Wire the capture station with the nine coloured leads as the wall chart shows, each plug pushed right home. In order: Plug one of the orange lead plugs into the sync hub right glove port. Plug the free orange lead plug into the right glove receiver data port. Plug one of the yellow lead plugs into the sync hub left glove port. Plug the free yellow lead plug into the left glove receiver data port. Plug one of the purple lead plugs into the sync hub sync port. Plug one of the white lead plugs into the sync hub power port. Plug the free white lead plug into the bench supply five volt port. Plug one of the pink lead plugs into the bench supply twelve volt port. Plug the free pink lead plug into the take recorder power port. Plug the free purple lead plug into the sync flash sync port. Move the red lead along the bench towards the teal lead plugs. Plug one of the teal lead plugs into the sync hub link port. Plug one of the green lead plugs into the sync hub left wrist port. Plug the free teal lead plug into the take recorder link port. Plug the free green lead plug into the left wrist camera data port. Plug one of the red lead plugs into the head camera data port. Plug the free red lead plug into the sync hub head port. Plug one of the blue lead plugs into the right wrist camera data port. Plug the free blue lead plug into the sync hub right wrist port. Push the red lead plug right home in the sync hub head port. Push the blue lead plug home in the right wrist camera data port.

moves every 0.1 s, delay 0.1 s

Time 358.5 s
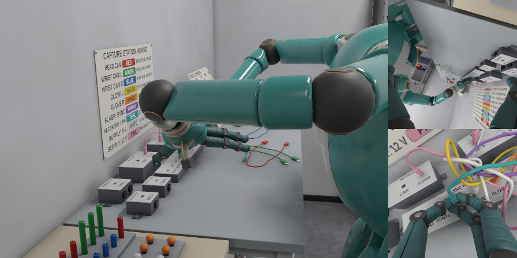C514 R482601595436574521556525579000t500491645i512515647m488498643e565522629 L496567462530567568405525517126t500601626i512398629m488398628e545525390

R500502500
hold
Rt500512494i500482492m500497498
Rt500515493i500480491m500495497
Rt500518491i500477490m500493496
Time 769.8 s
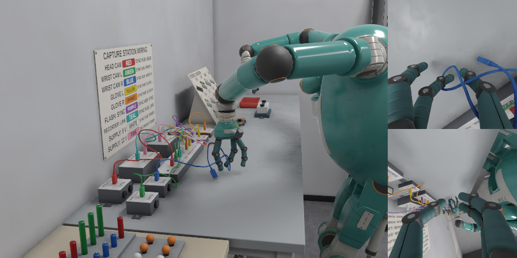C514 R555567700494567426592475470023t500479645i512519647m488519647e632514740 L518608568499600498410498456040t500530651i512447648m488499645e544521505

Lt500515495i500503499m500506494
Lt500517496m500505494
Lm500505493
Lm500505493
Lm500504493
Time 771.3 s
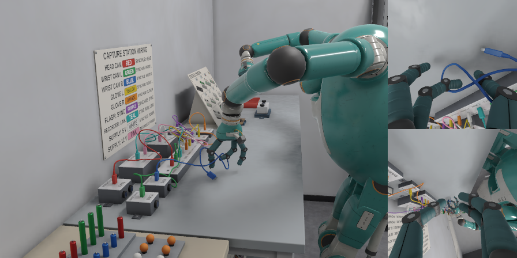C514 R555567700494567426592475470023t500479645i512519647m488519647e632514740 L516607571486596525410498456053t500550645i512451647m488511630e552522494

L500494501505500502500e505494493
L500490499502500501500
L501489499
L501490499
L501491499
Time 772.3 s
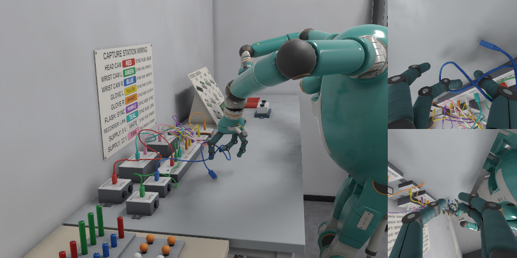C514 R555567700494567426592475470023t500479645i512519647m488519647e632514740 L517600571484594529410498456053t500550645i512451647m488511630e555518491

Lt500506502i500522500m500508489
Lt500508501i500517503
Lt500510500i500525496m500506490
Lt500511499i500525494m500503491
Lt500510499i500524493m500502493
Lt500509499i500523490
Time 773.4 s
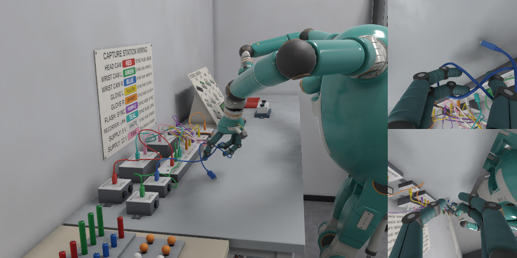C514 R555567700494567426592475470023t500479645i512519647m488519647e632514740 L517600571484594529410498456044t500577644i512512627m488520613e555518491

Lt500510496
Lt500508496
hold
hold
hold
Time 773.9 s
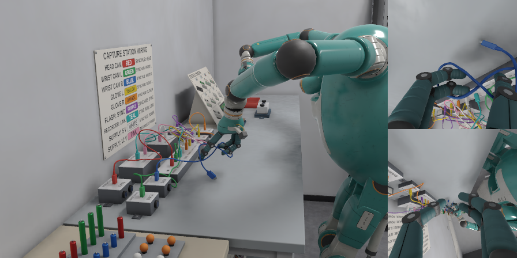C514 R555567700494567426592475470023t500479645i512519647m488519647e632514740 L517600571484594529410498456054t500588639i512514625m488520613e555518491

L500501499497500500500
L500502497493500500500
L500503496490499501500
L500504496489499501500
L500505495488499501500
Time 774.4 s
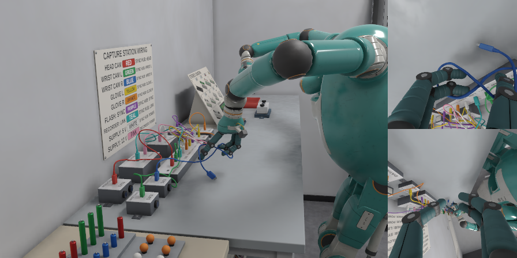C514 R555567700494567426592475470023t500479645i512519647m488519647e632514740 L517601569484597516410492456055t500589638i512514625m488520613e551518495

L499505494488499501500
L499505495488500500500
L500505495487500500500
L501505495487499501500
L500504495488499501500
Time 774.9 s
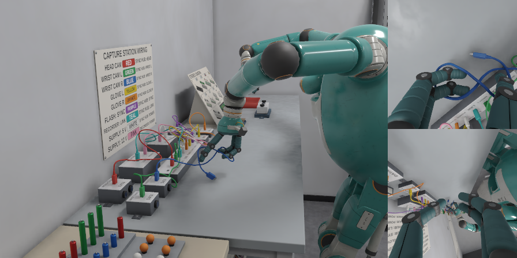C514 R555567700494567426592475470023t500479645i512519647m488519647e632514740 L517604566484599495411483458055t500589638i512514625m488520613e545519504

L500505495488500500500
L500505495488500500500e491500519
L499504496490499501500
L500503497492499501500
hold
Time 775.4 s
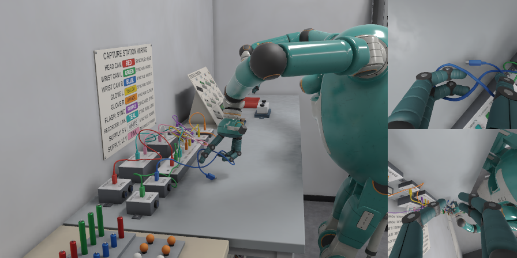C514 R555567700494567426592475470023t500479645i512519647m488519647e632514740 L517606563484595475411475461055t500589638i512514625m488520613e541520512

hold
hold
hold
Lt500486507i500490511m500492512
Lt500489505i500481514m500485516
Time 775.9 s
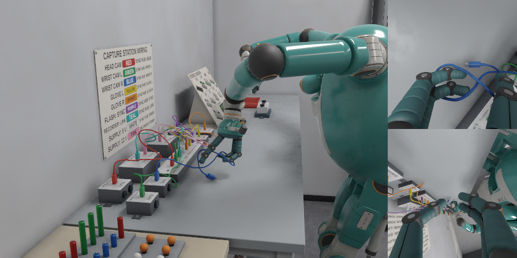C514 R555567700494567426592475470023t500479645i512519647m488519647e632514740 L517607563484595473411474462052t500582642i512509631m488516619e541520513

Li500480513m500484515
Lt500495501i500478511m500482514
Lt500496501i500477509m500480512
Lt500496501i500476507m500479511
Lt500496501i500479503m500478509
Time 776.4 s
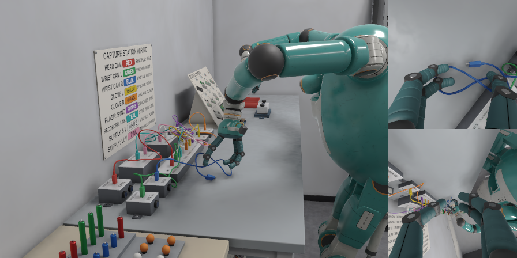C514 R555567700494567426592475470023t500479645i512519647m488519647e632514740 L517607562484595473411474462073t500574644i512478646m488490638e541520513

Lt500493501i500481501m500476507
Lt500492501m500477505
Lm500482503
Lt500498500
hold
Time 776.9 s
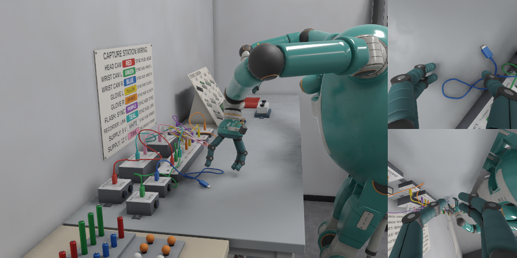C514 R555567700494567426592475470023t500479645i512519647m488519647e632514740 L517607562484595473411474462088t500566646i512460647m488461646e541520513

Lt500501500
hold
L500498500
L500492498503500498500
L500485496506500496500
L500478495510500494500
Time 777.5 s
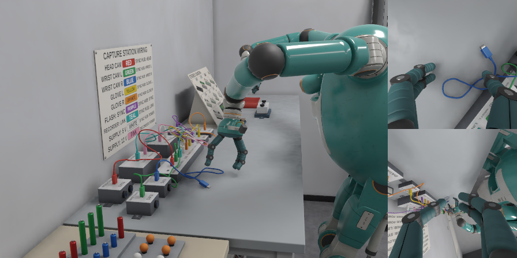C514 R555567700494567426592475471023t500479645i512519647m488519647e632514740 L517604562486596476411477461090t500567646i512460647m488459646e542518509

L501474494511500493500
L501477494510500493500
L500484496507500495500
L500492498504500497500
hold
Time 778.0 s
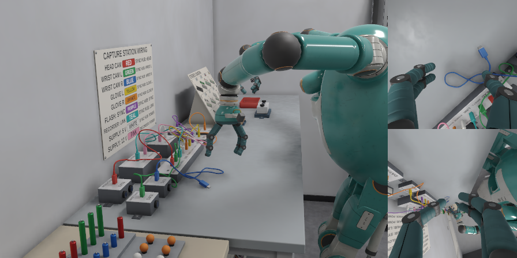C514 R555567700494567426592475470023t500479645i512519647m488519647e632514740 L518593560495600493409493458090t500567646i512460647m488459646e549513499

L500500500500500500500
hold
Li500499500
Lt500501500i500494501m500494501
Lt500504501i500483502m500483503
Lt500507500i500474501m500473501
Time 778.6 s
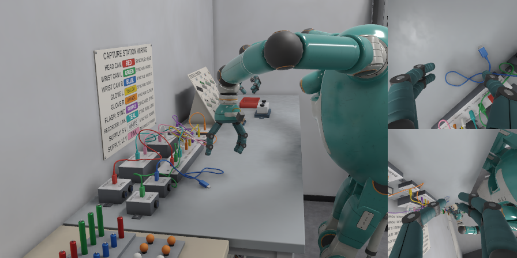C514 R555567700494567426592475471023t500479645i512519647m488519647e632514740 L518593560496600493409493458094t500568646i512456648m488456647e549513499

Lt500507500i500477499m500474499
Li500482497
hold
Lm500498499
hold
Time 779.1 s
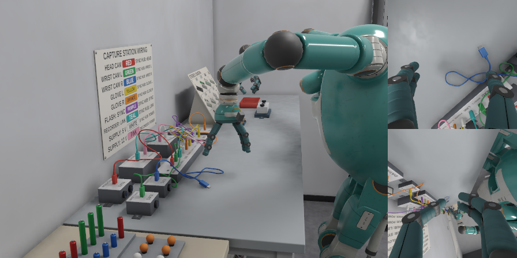C514 R555567700494567426592475470023t500479645i512519647m488519647e632514740 L518593560496600493409493458126t500576646i512426647m488427647e549513499

L500500500500501500500t500495500i500505500m500504500
L499499499500504500500t500488500i500512500m500511500
L498499498501507499500i500512500m500511500
L496499496503513498500t500491499i500511499m500510499
L494498495504518497500t500493499i500511499m500510499
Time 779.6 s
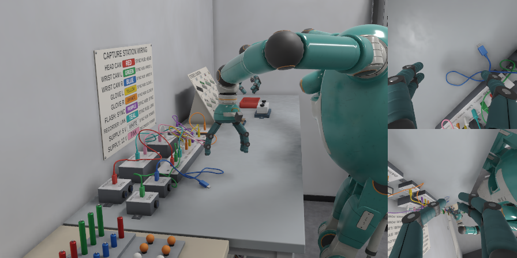C514 R555567700494567426592475470023t500479645i512519647m488519647e632514740 L517593559496600496405495469106t500563646i512440647m488439647e550513498

L494497494505520497500t500494500i500512500m500511500
L494497494505520497500t500494500i500513500m500512500
L494498495504521497500t500493500i500513500m500512500e504497495
L493498495504521497500t500492500i500512500m500512500
L493497494505521497500t500491500i500512500m500512500
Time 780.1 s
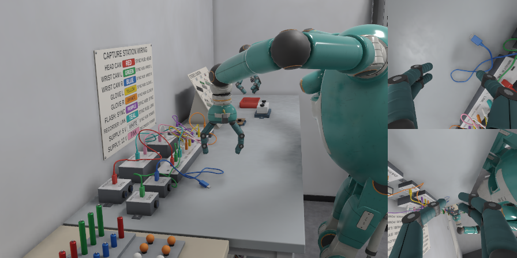C514 R555567700494567426592475470023t500479645i512519647m488519647e632514740 L514591556502600505400502508078t500553646i512459646m488457647e552512495

L494498494505522497500t500491500i500512500m500512500
L494497494504522497500t500491500i500512500m500512500
L494497494504521497500t500491500i500512500m500512500
L493498495505521497500t500490500i500510500m500512500
L493498495505521497500t500488500i500505500m500505500
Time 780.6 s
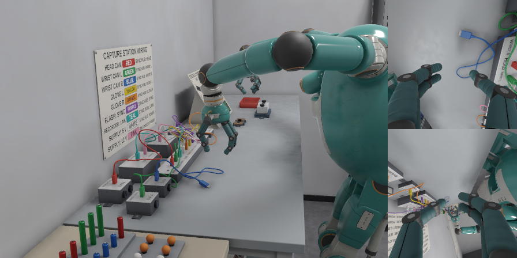C514 R555567700494567426592475470023t500479645i512519647m488519647e632514740 L510590552512599512414504551044t500537646i512477646m488476647e553514494

L493498495504521497500t500488500i500503500m500505500
L492499495502521496500t500488500
L490501496501521495500t500496499i500504499m500505499
L489502497500522495500t500487496i500511497m500512497
L488502497499521495500t500496499i500502500m500502499
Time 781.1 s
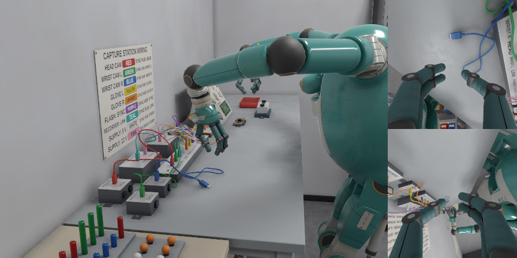C514 R555567700494567426592475470023t500479645i512519647m488519647e632514740 L506590550525596508442508581019t500521644i512484645m488485645e548517499

L488502497499521494500t500488497i500506498m500507498
L489502497499521494500t500502502i500494502m500494502
L489502497499521495500
L488502497499521495500
L488502497499521495500m500497500
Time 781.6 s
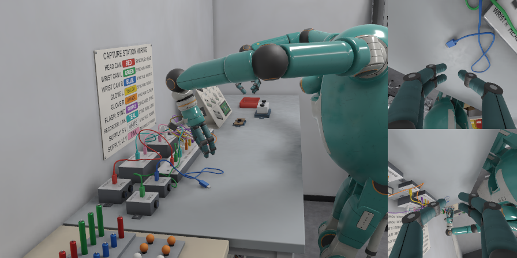C514 R555567700494567426592475470023t500479645i512519647m488519647e632514740 L500591547536593496475514596024t500521645i512480647m488480647e541521512

L489502497499521495500
L489502498499521494500t500501500
L489503498499521494500
L489503497499521495500
L491504497499518496500
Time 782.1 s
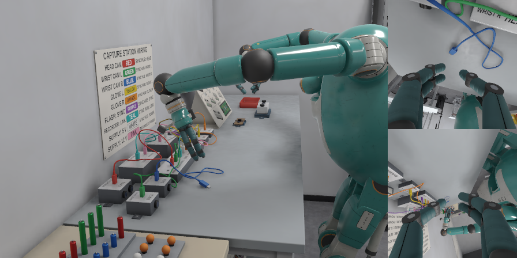C514 R555567700494567426592475470023t500479645i512519647m488519647e632514740 L495592545541589480516515598026t500522645i512479647m488479646e536525527

L494506498499513497500
L498510497499508498500
L501514497
L503515498500501500500
L503514498
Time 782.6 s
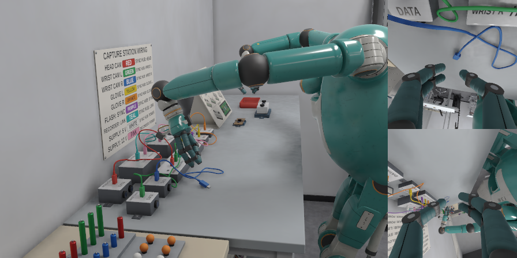C514 R555567700494567426592475470023t500479645i512519647m488519647e632514740 L494598544541587473530515594026t500522645i512479647m488479646e536528531

L503514498
L503513498
L502510499
L501506499
hold
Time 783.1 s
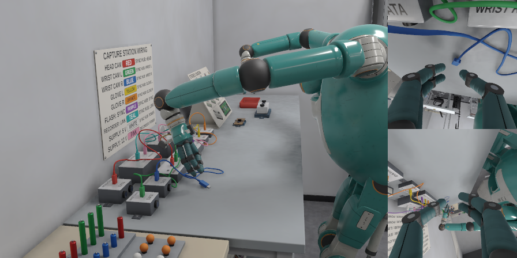C514 R555567700494567426592475470023t500479645i512519647m488519647e632514740 L495604543541587473530515594026t500522645i512479647m488479646e536531530

hold
L500501500
L501504501501499501500
L503507502502498502500
L503510502503498502500
L504512503503498502500
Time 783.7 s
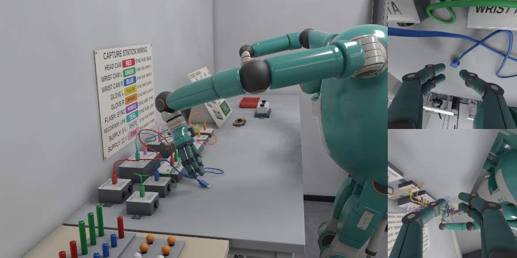C514 R555567700494567426592475470023t500479645i512519647m488519647e632514740 L496606543540588476527514595026t500522645i512479647m488479646e537532528

L503512501
L502510500501499501500
L502508500
L502506499
hold
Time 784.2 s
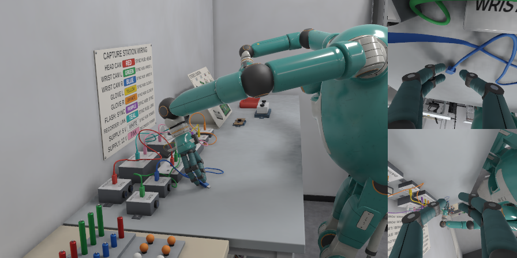C514 R555567700494567426592475470023t500479645i512519647m488519647e632514740 L497611544538590479525512596026t500522645i512479647m488479646e538534526

hold
L499500500
hold
L500500500
Li500501500
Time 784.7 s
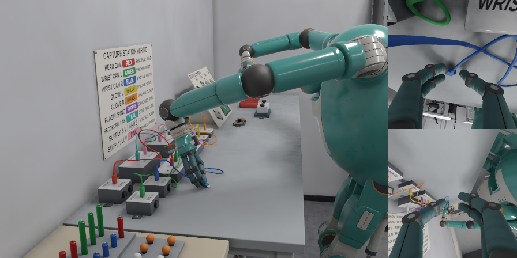C514 R555567700494567426592475470023t500479645i512519647m488519647e632514740 L497612544538590479525512596026t500522645i512479647m488479646e538535526

L500500500498500498500t500494498i500505498m500504499
L499501500496500495500t500498500i500502500m500502500
L499501501494500494500t500493498i500505499m500505499
L499500501494500493500t500501501i500499501m500499501
L499500501494500494500m500499501
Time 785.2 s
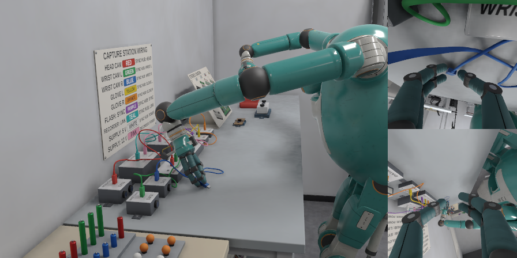C514 R555567700494567426592475470023t500479645i512519647m488519647e632514740 L497612544547584473526516595017t500517644i512483646m488482646e536538537

L500500501495500495500
hold
hold
hold
hold
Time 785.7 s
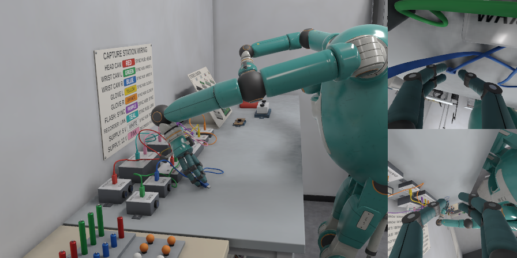C514 R555567700494567426592475471023t500479645i512519647m488519647e632514740 L497612544550581469527519594022t500520645i512481647m488481647e537541546

L501501500
L501501499
L501501498
hold
L501501500
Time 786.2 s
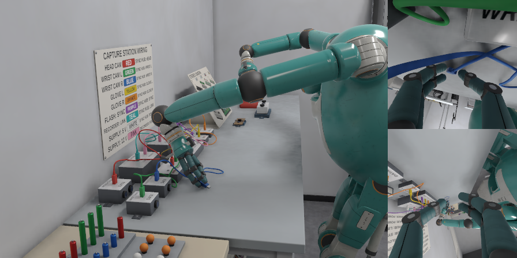C514 R555567700494567426592475470023t500479645i512519647m488519647e632514740 L498612543550581469527519594022t500520645i512481647m488481647e536541544

hold
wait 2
L500499500
hold
L500499500
hold
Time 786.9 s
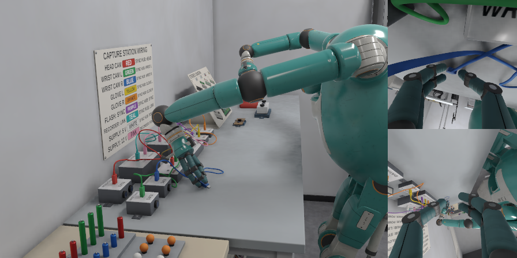C514 R555567700494567426592475470023t500479645i512519647m488519647e632514740 L498612543550581469527519594022t500520645i512481647m488481647e536541543

hold
Lt500495500i500505500m500506500
hold
Lt500495500i500505500m500506500
Lt500495500i500506500m500506500
Lt500500499i500501500m500506500
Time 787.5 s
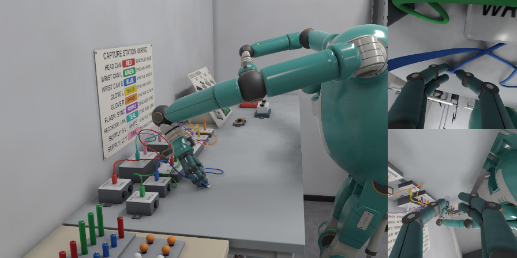C514 R555567700494567426592475470023t500479645i512519647m488519647e632514740 L498612543550581469527519594011t500515646i512485647m488487647e536540543

Lt500501500m500506500
Lm500506500
Lt500493498i500507498m500504498
Lt500481492i500516494m500512494
Lt500472485i500524489m500518489
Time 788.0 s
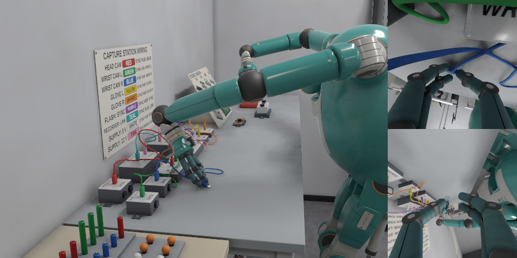C514 R555567700494567426592475470023t500479645i512519647m488519647e632514740 L498612543550581469527519594004t500512645i512486647m488497645e536540543

Lt500472483i500527486m500518489
Lt500474484i500530485
L501498499t500476486m500511494
L501495499
L501492499i500531484
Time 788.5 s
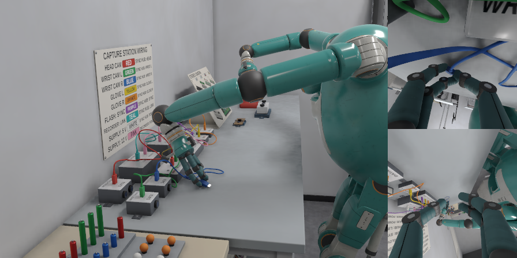C514 R555567700494567426592475471023t500479645i512519647m488519647e632514740 L498611543550581469527519594000t500509643i512484648m488505641e536539542

L502491500
L502490500
L502491500
L501494499500500499500
L501498500
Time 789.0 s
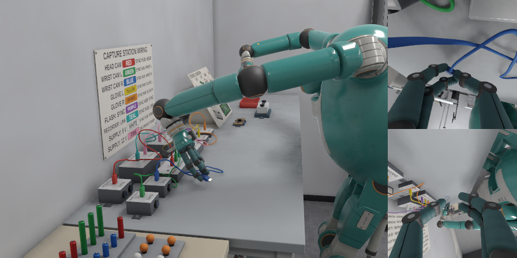C514 R555567700494567426592475470023t500479645i512519647m488519647e632514740 L499607543551581469527519594000t500509643i512484648m488505641e536536537

hold
Lt500477487i500532483
hold
L499499500500500502500
L499497501501499505500
L498494503503497510500
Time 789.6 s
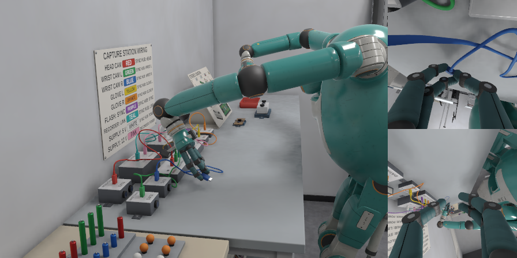C514 R555567700494567426592475471023t500479645i512519647m488519647e632514740 L499606543549582469527519594000t500509643i512484648m488505641e536535534

L498490505505495516500e503475459
L497486506506493521500
L497485506507493524500
L497485508508493525500
L497486509508492524500
